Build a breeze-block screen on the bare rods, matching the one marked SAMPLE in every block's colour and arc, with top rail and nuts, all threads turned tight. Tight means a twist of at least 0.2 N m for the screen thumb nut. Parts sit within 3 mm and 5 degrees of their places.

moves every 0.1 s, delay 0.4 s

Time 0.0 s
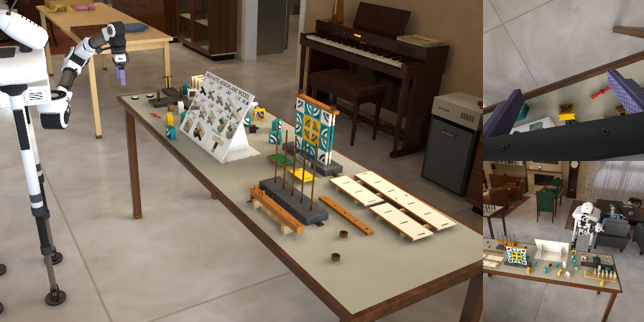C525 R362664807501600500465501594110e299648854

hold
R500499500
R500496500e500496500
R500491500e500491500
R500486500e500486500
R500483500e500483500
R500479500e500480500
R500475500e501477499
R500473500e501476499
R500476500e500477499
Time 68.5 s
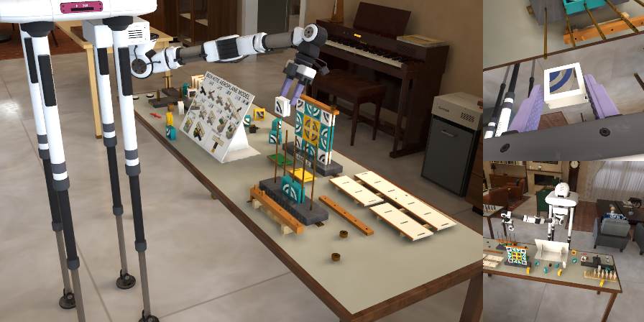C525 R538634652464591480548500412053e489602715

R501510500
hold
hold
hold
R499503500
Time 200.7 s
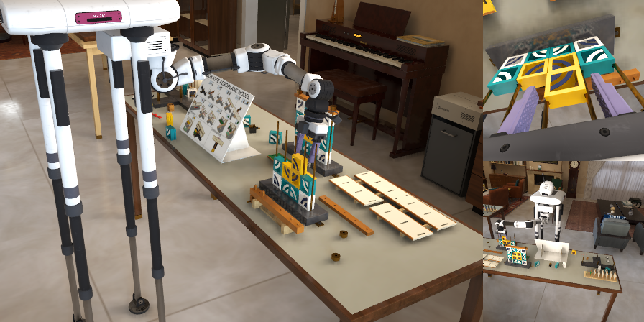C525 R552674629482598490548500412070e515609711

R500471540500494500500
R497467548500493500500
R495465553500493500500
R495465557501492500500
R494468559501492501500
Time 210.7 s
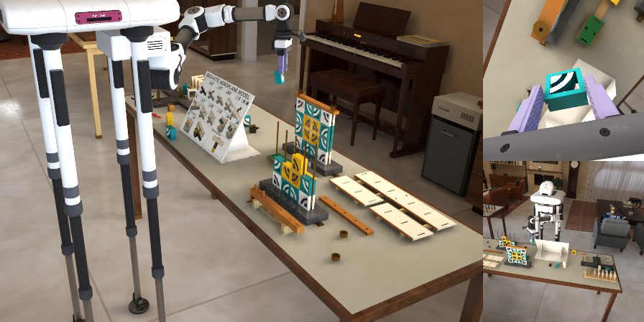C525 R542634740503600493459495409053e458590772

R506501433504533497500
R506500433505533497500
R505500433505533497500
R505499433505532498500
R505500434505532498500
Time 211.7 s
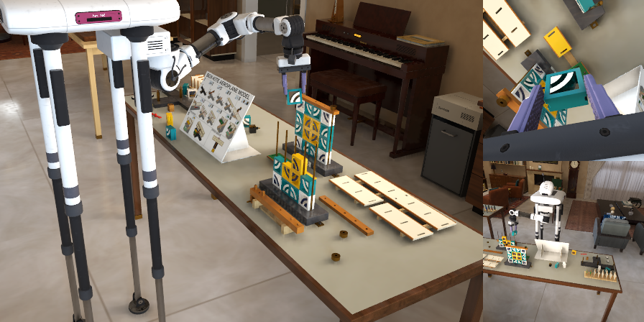C525 R547634672511599502401510503053e495588743

R504499440506529499500
R504500448505525499500
R503500461504519500500
R503501471503515500500
R502502476503512500500
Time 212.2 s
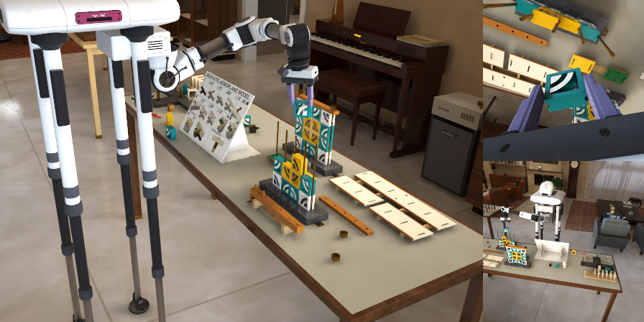C525 R550634639514599507419507558053e508588715

R502503477503511500500
R502504477503511500500
R502506478502511500500
R501511483502508500500
R501514489501505500500
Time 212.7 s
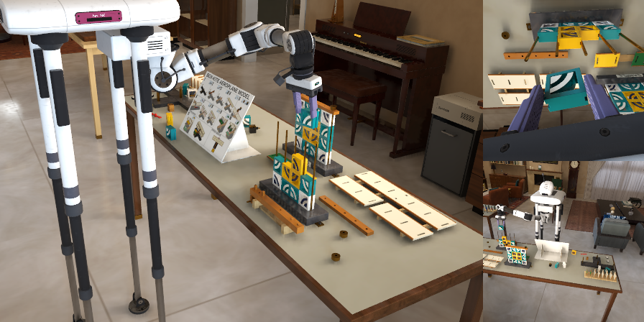C525 R551635621516598509439502580053e512589698

R501510495
R500504499
hold
hold
hold
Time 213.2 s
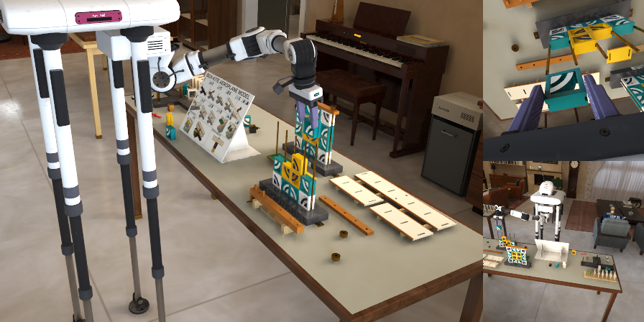C525 R552640613517598510451499587053e513592691

R499503500500501499500
R499506501
R500508501
R500507501
R500507500
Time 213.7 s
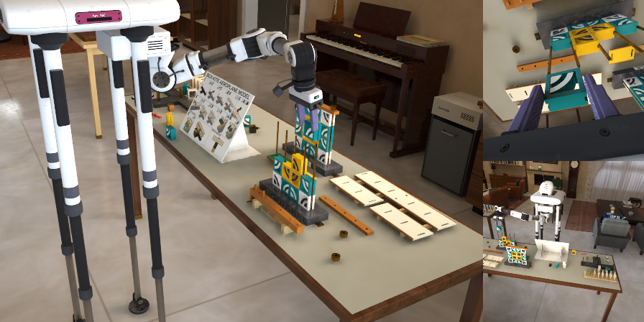C525 R552641613518598510452500588053e513592692

R500507500
R501507500
R501506500
R500505501
R499504501
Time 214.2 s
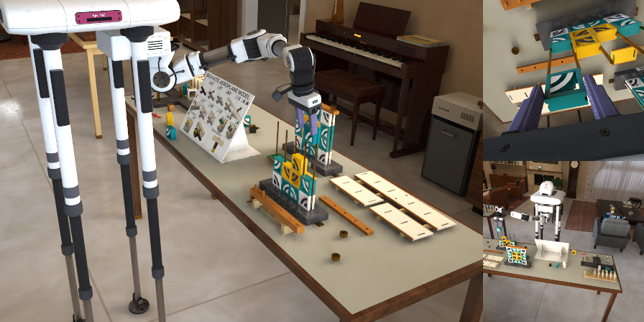C525 R552645613518598510452500588053e513594692

R500504501
R500504500
hold
hold
hold
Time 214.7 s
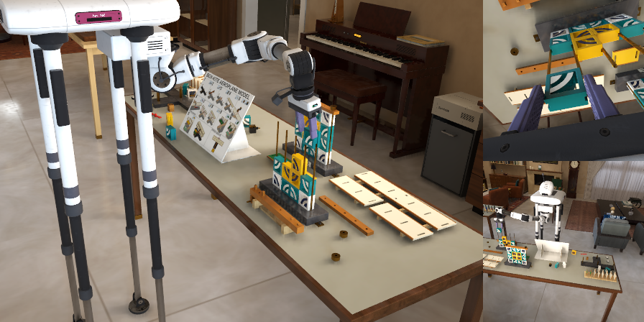C525 R552648613518598509452501588053e514595693

R500507500
R500514500
R500520500
R501521499499500499500
R501523499
R501523500
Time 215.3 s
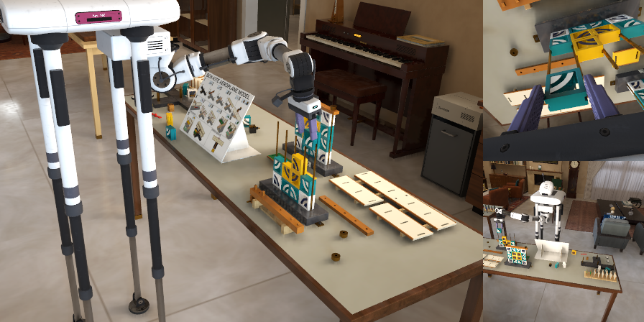C525 R552650613518598510452500588053e514596693

R500522500
R500520500
R500521500
R500521501501500500500
R500519501
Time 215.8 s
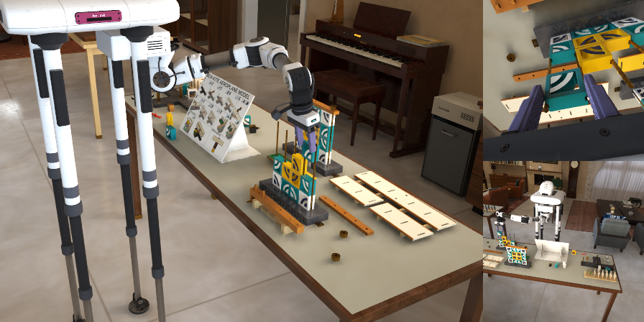C525 R552662613519598509452501588053e516601694

R500516500
R500510500
hold
hold
R500500500500500500517
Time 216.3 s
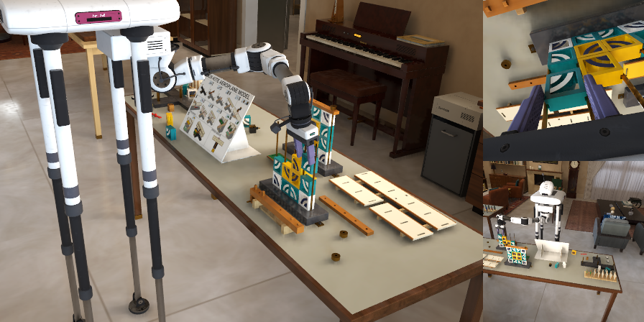C525 R551672613519598510452500588053e517606693

hold
hold
hold
hold
hold
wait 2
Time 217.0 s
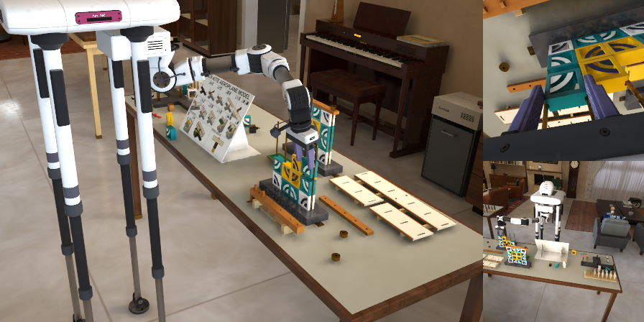C525 R551673613519598510452500588066e517606693

R493492496500498500503
R487482493499495500500
R485470491498489501500
R488463495497483502500
R492452499497475502500
R493444507497468503500
R491447524497466503500
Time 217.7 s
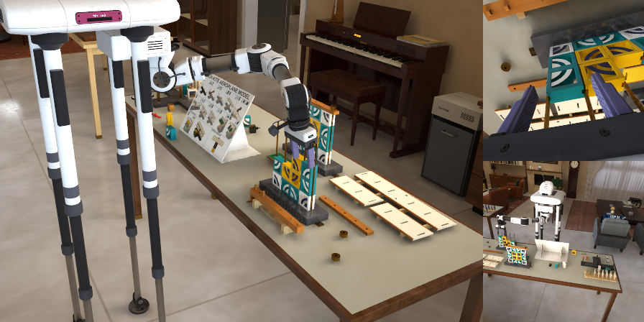C525 R548668611518598510448501586073e516603692

R489459542497469502500
R488476557498475502500
R486489564500481502500
R485498567500485502500
R485501568500487501500
